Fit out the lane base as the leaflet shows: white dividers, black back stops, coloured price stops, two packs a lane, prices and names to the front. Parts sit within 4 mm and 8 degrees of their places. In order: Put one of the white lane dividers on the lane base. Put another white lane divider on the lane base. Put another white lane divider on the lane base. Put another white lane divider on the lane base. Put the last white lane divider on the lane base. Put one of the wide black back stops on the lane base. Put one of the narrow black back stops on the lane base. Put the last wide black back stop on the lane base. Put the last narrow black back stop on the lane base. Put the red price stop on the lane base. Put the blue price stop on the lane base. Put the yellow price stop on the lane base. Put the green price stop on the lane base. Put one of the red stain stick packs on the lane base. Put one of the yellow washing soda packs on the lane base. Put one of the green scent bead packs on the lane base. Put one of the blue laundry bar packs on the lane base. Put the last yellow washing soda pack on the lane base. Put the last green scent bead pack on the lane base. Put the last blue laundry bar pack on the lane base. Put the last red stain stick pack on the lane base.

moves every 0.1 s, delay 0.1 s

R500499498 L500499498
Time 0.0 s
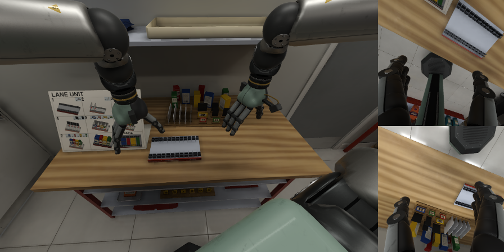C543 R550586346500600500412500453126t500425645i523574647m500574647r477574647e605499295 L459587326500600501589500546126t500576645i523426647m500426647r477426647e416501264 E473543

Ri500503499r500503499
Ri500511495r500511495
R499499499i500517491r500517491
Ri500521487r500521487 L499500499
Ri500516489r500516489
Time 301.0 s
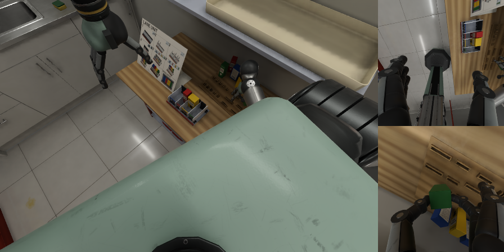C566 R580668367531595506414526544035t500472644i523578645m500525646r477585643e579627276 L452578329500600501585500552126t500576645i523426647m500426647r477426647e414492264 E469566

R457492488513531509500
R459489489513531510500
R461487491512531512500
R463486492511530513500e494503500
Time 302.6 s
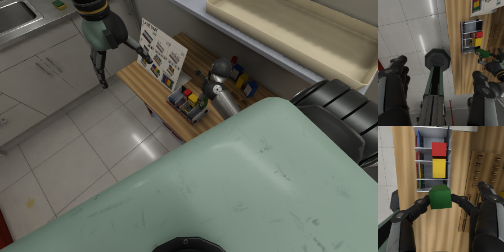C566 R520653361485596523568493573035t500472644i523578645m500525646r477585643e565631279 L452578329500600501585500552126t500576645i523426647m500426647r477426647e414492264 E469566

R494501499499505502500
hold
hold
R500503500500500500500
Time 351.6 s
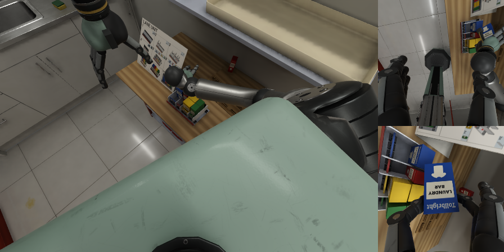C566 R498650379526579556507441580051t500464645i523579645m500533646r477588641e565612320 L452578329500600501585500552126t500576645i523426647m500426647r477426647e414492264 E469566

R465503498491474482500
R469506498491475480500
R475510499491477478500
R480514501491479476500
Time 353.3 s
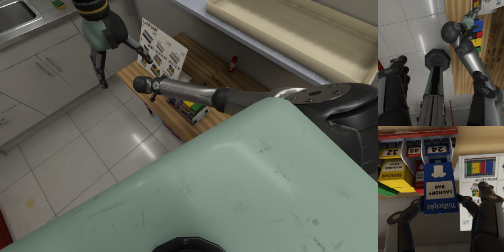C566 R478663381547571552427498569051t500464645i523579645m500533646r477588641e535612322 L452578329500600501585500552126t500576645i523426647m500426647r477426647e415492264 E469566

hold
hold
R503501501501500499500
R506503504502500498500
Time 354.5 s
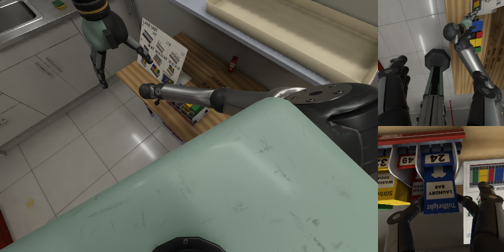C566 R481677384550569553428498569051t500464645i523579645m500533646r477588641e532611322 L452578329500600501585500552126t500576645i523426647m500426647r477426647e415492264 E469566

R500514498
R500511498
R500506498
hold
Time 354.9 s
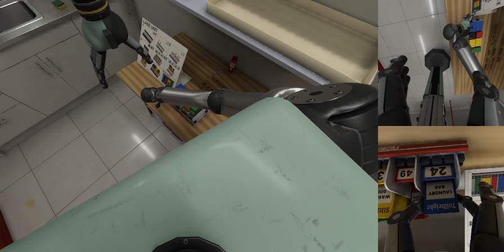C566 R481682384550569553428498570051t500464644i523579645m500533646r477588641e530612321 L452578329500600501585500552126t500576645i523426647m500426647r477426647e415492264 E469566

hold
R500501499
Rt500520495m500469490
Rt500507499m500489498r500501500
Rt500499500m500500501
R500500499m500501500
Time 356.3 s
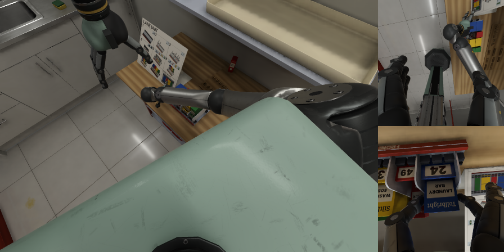C566 R481680384549569553428498569065t500457645i523592637m500540646r477599632e532612321 L452578329500600501585500552126t500576645i523426647m500426647r477426647e415492264 E469566

R500469499i500510492m500498500r500503497
R501464499t500505500m500495500
R501466499
R500474499t500505500m500495500
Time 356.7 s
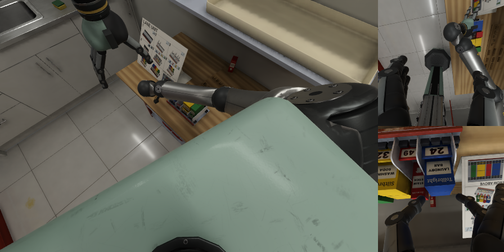C566 R481667384549569553428498569058t500460645i523602630m500536646r477599632e536611323 L452578329500600501585500552126t500576645i523426647m500426647r477426647e415492264 E469566

R500483499t500505500m500496500
R500492499t500501500m500499500
Rt500507499i500498502m500490498r500502498
R500499498t500501500i500501500m500499500r500504497
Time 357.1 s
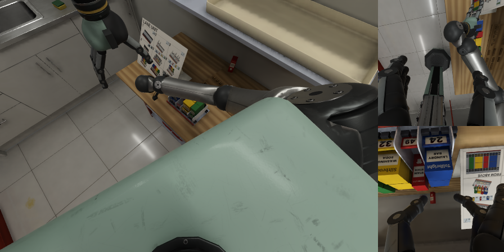C566 R481662384549569553428498569050t500464645i523602629m500532646r477599633e536610324 L452578329500600501585500552126t500576645i523426647m500426647r477426647e415492264 E469566

Rt500503500i500500501m500496500
Rt500500501i500501499m500503501
R499499498499499501500
R496501497497497502500i500501499
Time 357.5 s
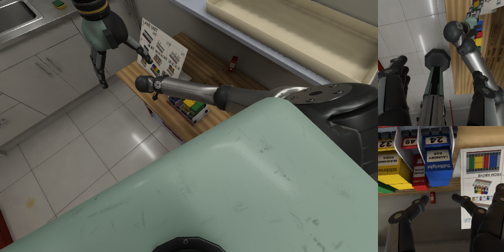C566 R481662383549569553428498569047t500466645i523602629m500531646r477602629e537611324 L452578329500600501585500552126t500576645i523426647m500426647r477426647e415492264 E469566

R493504495494494504500
R489505494491491506500t500500499
R486505494489488507500
R485504494489486509500
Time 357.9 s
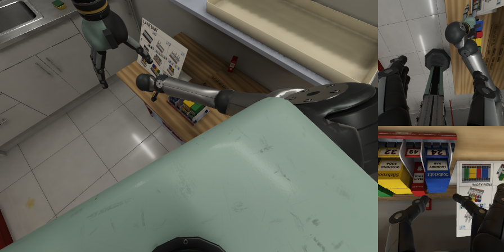C566 R476665382536579549420500559048t500466645i523603629m500532647r477603629e538614319 L452578329500600501585500552126t500576645i523426647m500426647r477426647e415492264 E469566

R487502497490484511500
R490499501492482513500
R495495506495481513500
R503491512499481512500e515516475
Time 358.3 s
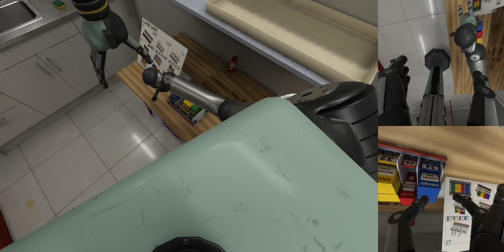C566 R471665382509589545407491537048t500466645i523603629m500532647r477603629e543621311 L452578329500600501585500552126t500576645i523426647m500426647r477426647e415492264 E469566

R513488518503482511500e516516471
R524485522508484509500e517515471
R534482525511487506500e517512473
R544481526514489503500e518510473
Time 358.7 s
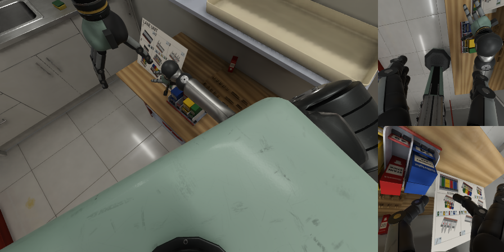C566 R480659392486584552404476512048t500466645i523603629m500532647r477603629e550628298 L452578329500600501585500552126t500576645i523426647m500426647r477426647e415492264 E469566

R550481524515491500500e518508474
R554482521515494497500e517507476
R554482518515496494500e515505480
R551483514514497493500e515503483
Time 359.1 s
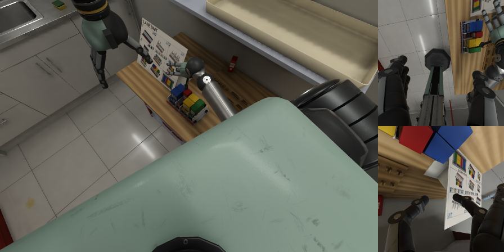C566 R503651402482572567402479496048t500466645i523603629m500532647r477603629e556631286 L452578329500600501585500552126t500576645i523426647m500426647r477426647e414492264 E469566

R543485509511499493500e513501486
R533488506508500494500e510500490
R522492503506500496500e507500494
R510496500
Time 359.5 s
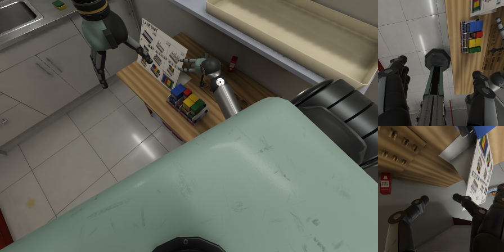C566 R518646406487564576401488492048t500466645i523603629m500532647r477603629e559632281 L452578329500600501585500552126t500576645i523426647m500426647r477426647e414492264 E469566

hold
hold
R500500499
R505499502500501500500
R511499507500502500500
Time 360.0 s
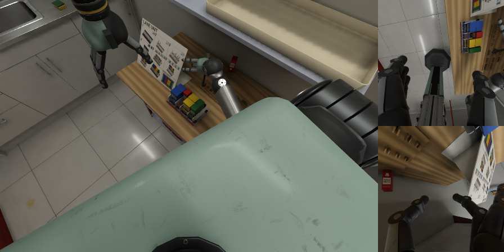C566 R519646406487563576401489493048t500466645i523603629m500532647r477603629e560632281 L452578329500600501585500552126t500576645i523426647m500426647r477426647e414492264 E469566

R519502514499503500500
R528506521499505500500
R535509526499506500500
R539510529499507500500
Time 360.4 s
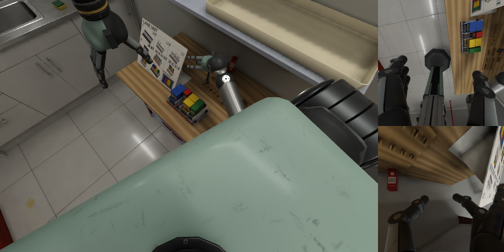C566 R529648414492564576401488499048t500466645i523603629m500532647r477603629e559631286 L452578329500600501585500552126t500576645i523426647m500426647r477426647e414492264 E469566

R541512530499507500500e499494523
R541512530499507499500e500493524
R540512530500507499500
R541513530501508500500
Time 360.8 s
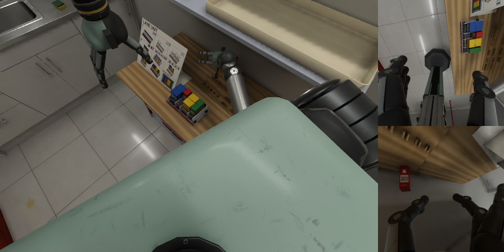C566 R547653428500565576401489509048t500466645i523603629m500532647r477603629e560628296 L452578329500600501585500552126t500576645i523426647m500426647r477426647e414492264 E469566

R540515529501508500500
R540515529501507499500
R540515530501507499500
R539515528501507499500
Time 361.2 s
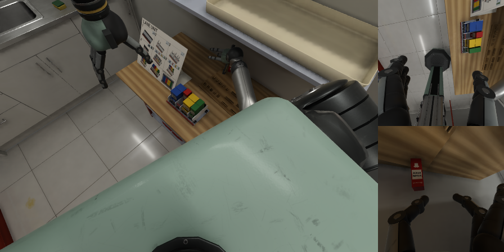C566 R565660441509565576403489520048t500466645i523603629m500532647r477603629e563621308 L452578329500600501585500552126t500576645i523426647m500426647r477426647e414492264 E469566

R533513524501507499500
R526512519501505500500
R517510512501503500500
R509508505
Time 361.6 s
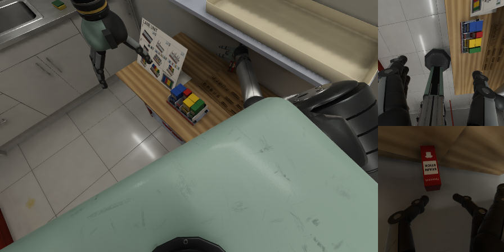C566 R579666452515564576405489529048t500466645i523603629m500532647r477603629e564614318 L452578329500600501585500552126t500576645i523426647m500426647r477426647e414492263 E469566

R503504501501501499500
hold
R499499498500500500500
R500498498
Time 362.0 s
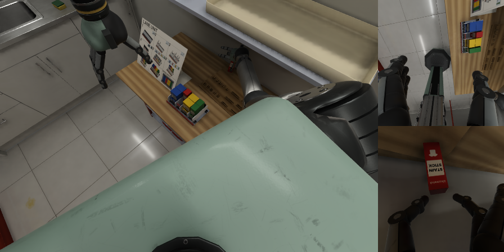C566 R580669453517563576405489530048t500466645i523603629m500532647r477603629e564613319 L452578329500600501585500552126t500576645i523426647m500426647r477426647e414492263 E469566

hold
hold
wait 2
R500497498
hold
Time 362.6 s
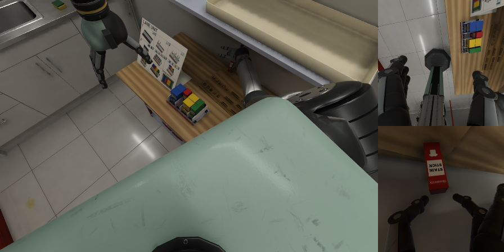C566 R580668453516563576405489530048t500466645i523603629m500532647r477603629e564613319 L452578329500600501585500552126t500576645i523426647m500426647r477426647e414492263 E469566

hold
hold
R500502497500501500500
R501506497
R500510497
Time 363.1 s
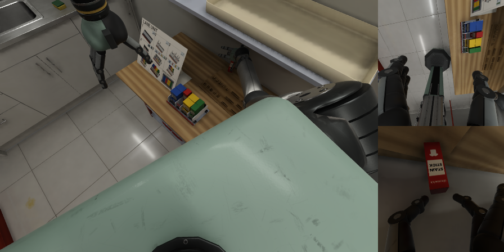C566 R581669452517563575405489530048t500466645i523603629m500532647r477603629e564613319 L452578329500600501585500552126t500576645i523426647m500426647r477426647e414492263 E469566

R500512498t500501500m500498500
R499512498t500504500m500495500
R499508498
R500503498t500504500m500495500
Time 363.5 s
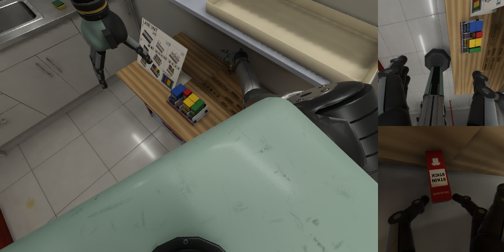C566 R581675452517563575405489531044t500467645i523603629m500529647r477603629e563612321 L452578329500600501585500552126t500576645i523426647m500426647r477426647e414492263 E469566

Rt500504500m500495500
Rt500504500m500495500
R499498498t500504500m500495500
Rt500504500m500495500
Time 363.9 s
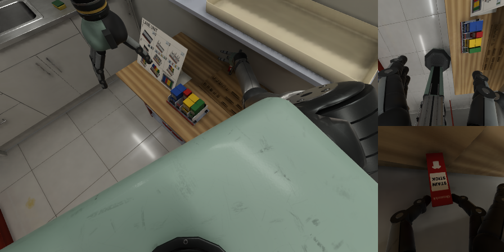C566 R581676452517563576405489530035t500472645i523603629m500524647r477603629e563612321 L452578329500600501585500552126t500576645i523426647m500426647r477426647e414492263 E469566

Ri500499501m500494498
Rt500510497i500495504m500483494r500496504
Rt500517495i500494505m500474489r500494505
R499494497t500519493i500494505m500472488r500494505
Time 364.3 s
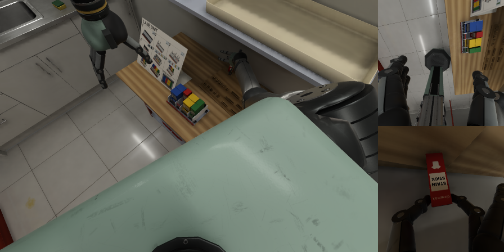C566 R581676452517563576405489531031t500473645i523600631m500522646r477601631e563612321 L452578329500600501585500552126t500576645i523426647m500426647r477426647e414492263 E469566

R499489495t500520493i500494505r500494505
R497489486i500494505r500494505e499512485
R493492475500500501500i500493505r500493505
R490493462i500493504
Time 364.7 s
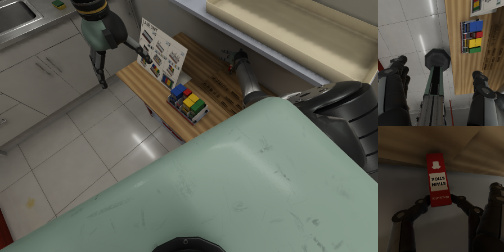C566 R580673448517564575405489530030t500474644i523593637m500521646r477594637e563618313 L452578329500600501585500552126t500576645i523426647m500426647r477426647e414492263 E469566

R488492453501499501500
R486493448i500494503r500496503
R486493448501499501500i500493504r500495503
R485495449501499501500e498516450
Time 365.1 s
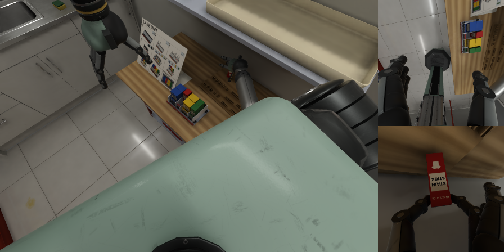C566 R574670429515563576405488529030t500474644i523586641m500521646r477589640e566628291 L452578329500600501585500552126t500576645i523426647m500426647r477426647e414492264 E469566

R485496449501499501500i500494503r500499500
R485496448r500499500
R486496448501500501500i500497501r500498501
R486497448501499501500r500496502
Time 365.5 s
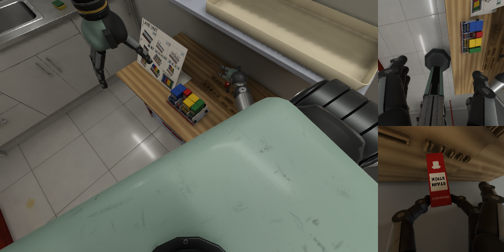C566 R568669407513563577405486528030t500474644i523579645m500521646r477585642e566632268 L452578329500600501585500552126t500576645i523426647m500426647r477426647e414492264 E469566

R486497448
R486498449e496496453
R485499448500499500500r500497501e494493453
R485500448e495490454
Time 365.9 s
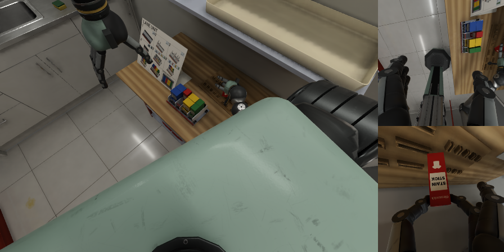C566 R561669385511562577405485526030t500474644i523578645m500521646r477581644e565630247 L452578329500600501585500552126t500576645i523426647m500426647r477426647e414492264 E469566

R485502449e494488455
R485505449499500500500r500498501e490486457
R485506452499500499500
R486508459499501498500e491486469
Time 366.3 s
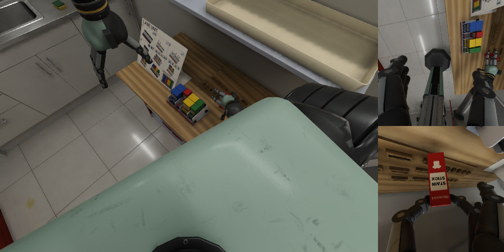C566 R555670363511563577404486525030t500474644i523578645m500521646r477578645e562624228 L452578329500600501585500552126t500576645i523426647m500426647r477426647e414492265 E469566

R489510467499501498500e503489481
R492510478499501499500e506494490
R496509487
R498505494
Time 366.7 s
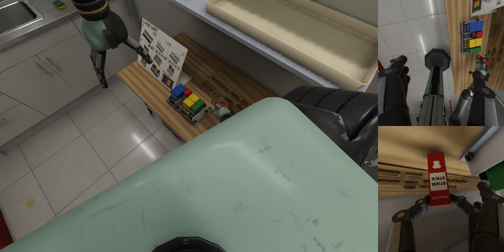C566 R551675351513564576404488527030t500474644i523578645m500521646r477578645e563620222 L452578329500600501585500552126t500576645i523426647m500426647r477426647e415492265 E469566

hold
hold
hold
hold
R500499500
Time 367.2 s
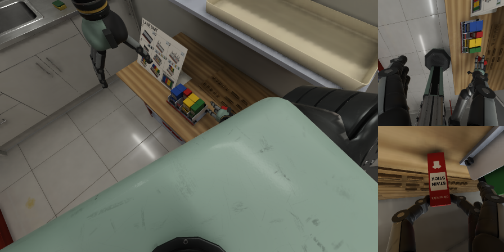C566 R551676350513564576404488527030t500474644i523578645m500521646r477577645e563620221 L452578329500600501585500552126t500576645i523426647m500426647r477426647e414492265 E469566

hold
R500500500
hold
hold
hold
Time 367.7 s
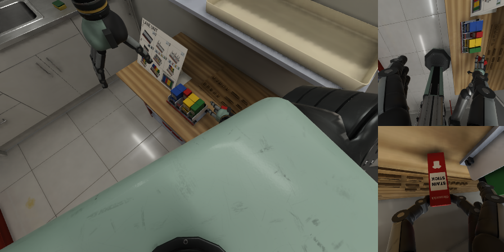C566 R551676351513564576404488527030t500474644i523578645m500521646r477577645e562620222 L452578329500600501585500552126t500576645i523426647m500426647r477426647e414492264 E469566

R500499499500500499500
R500500499499500497500
R499502499498500496500
R499503499497500496500
R499504498497500497500
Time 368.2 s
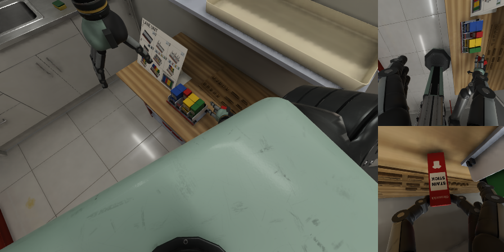C566 R550677351516565574404493527030t500474644i523578645m500521646r477577645e560622223 L452578329500600501585500552126t500576645i523426647m500426647r477426647e414492265 E469566

R500504498
R500504499
R501503499
R500499499
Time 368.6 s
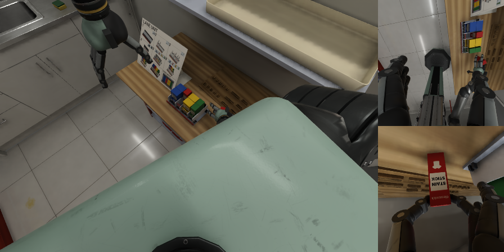C566 R550679351517566573404495527029t500474644i523578645m500521646r477577645e560622224 L452578329500600501585500552126t500576645i523426647m500426647r477426647e415492265 E469566

hold
hold
R501499499
hold
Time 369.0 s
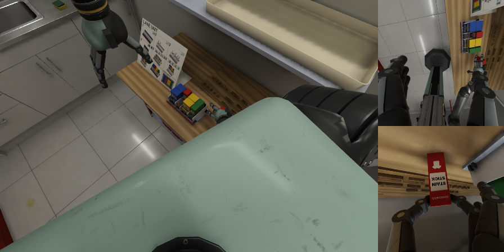C566 R550678351517566573404495527029t500474644i523578645m500521646r477577645e560622224 L452578329500600501585500552126t500576645i523426647m500426647r477426647e414492264 E469566

hold
Rt500516495m500477491
Rt500507498m500490497
R500498499t500499500m500500501
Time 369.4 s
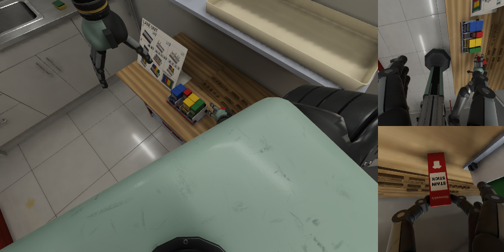C566 R551678351517566573404495527030t500474644i523578645m500521646r477577645e560622224 L452578329500600501585500552126t500576645i523426647m500426647r477426647e414492265 E469566

Rm500501500
Rt500499500
Rt500499500m500500499
R500498499t500498500m500501499
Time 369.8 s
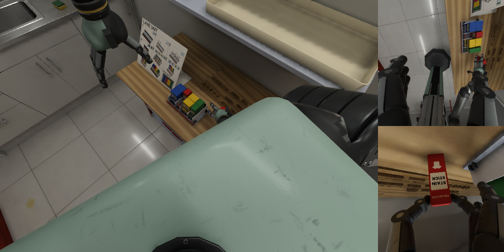C566 R551678351517566573404495527034t500472644i523578645m500524647r477577645e560622224 L452578329500600501585500552126t500576645i523426647m500426647r477426647e414492264 E469566

R500497499t500494500i500506497m500507500r500506497
R500492499t500492500i500515492m500509500r500514492
R500485499t500495500i500517490m500506500r500514492
R501472499i500515490m500503500r500513491e513499503
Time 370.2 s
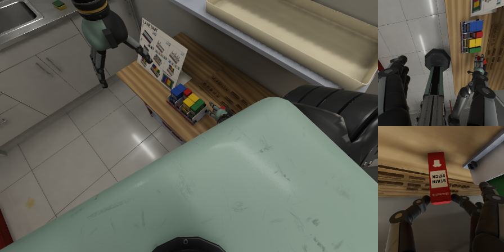C566 R551676351517566573404495527046t500467644i523587640m500530646r477586641e560622223 L452578329500600501585500552126t500576645i523426647m500426647r477426647e414492264 E469566

R500463499t500500501i500511492r500511492e514500504
R500467499i500508494r500509493
R500478499r500506496
R500488499i500502498r500504497
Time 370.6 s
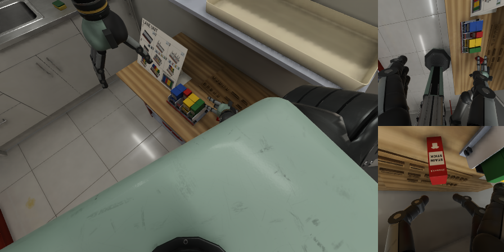C566 R550663351517566573404495527048t500466645i523601630m500532646r477599632e562622224 L452578329500600501585500552126t500576645i523426647m500426647r477426647e414492265 E469566

Rr500503498
hold
Ri500503498
hold
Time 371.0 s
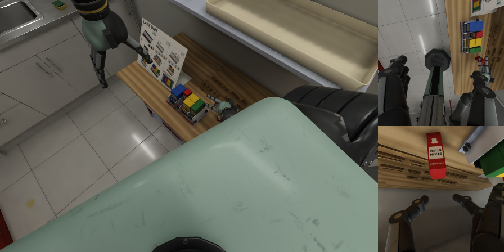C566 R551661351517566573404495527048t500466645i523600631m500532646r477603629e562622224 L452578329500600501585500552126t500576645i523426647m500426647r477426647e414492265 E469566

R499500500500499501500i500502498
R496501503498499502500e499503505
R493503506495498504500e495507510
R489504509492497507500e494509515
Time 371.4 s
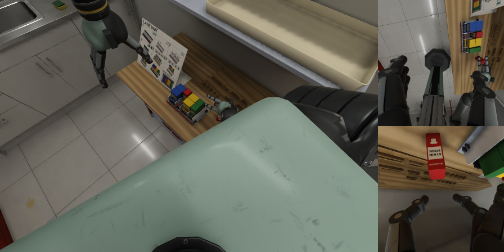C566 R549662352515568571404494526048t500466645i523603629m500532646r477603629e561623227 L452578329500600501585500552126t500576645i523426647m500426647r477426647e414492265 E469566

R490504510490497508500e494511519
R492503508487497507500
R495502504484498506500e492512526
R500500501483499505500e491510527
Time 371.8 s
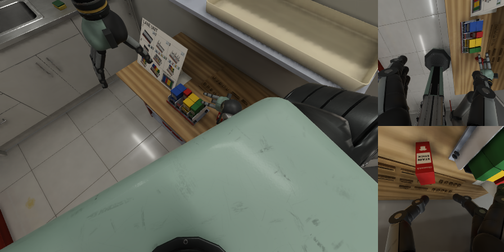C566 R545664356505581559404488524048t500466645i523603629m500532646r477603629e559628236 L452578329500600501585500552126t500576645i523426647m500426647r477426647e415492264 E469566

R505498497483500503500
R509497493483502500500e490509525
R510496491484503499500e494507524
R512495491487503498500e496505521
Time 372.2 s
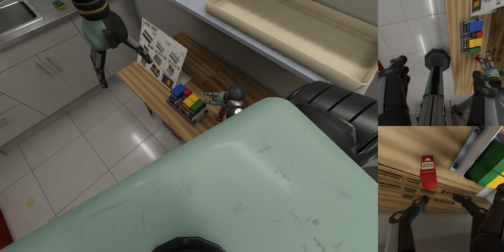C566 R548664354503593537405492529048t500466645i523603629m500532646r477603629e555631246 L452578329500600501585500552126t500576645i523426647m500426647r477426647e414492264 E469566

R509495493491502499500e495504515
R506497495495501499500e498503510
Re500501505
hold
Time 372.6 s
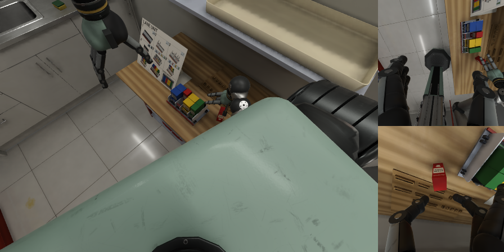C566 R551663351505597526405497532048t500466645i523603629m500532646r477603629e554632249 L452578329500600501585500552126t500576645i523426647m500426647r477426647e414492264 E469566

hold
hold
R499503499
R499509500
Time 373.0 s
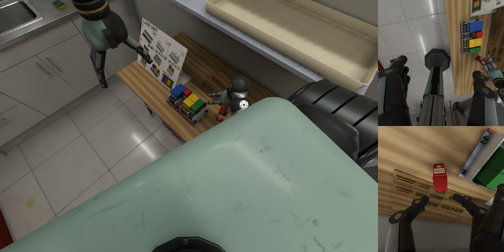C566 R551664352505596526405497532048t500466645i523603629m500532646r477603629e554632249 L452578329500600501585500552126t500576645i523426647m500426647r477426647e414492264 E469566

R499514500
R499517499
R499518499
R499518499t500502500m500499501
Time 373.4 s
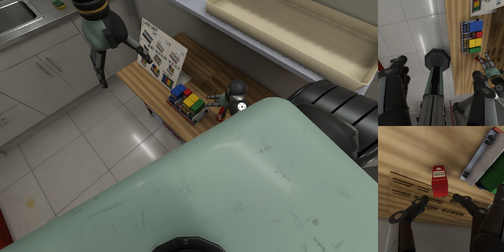C566 R551671352505597526405497532048t500466645i523603629m500532646r477603629e554632248 L452578329500600501585500552126t500576645i523426647m500426647r477426647e414492264 E469566

R500515498t500506500m500496501
R500511498m500495500
R500506498t500506500m500494500
R499501499t500506500m500494500
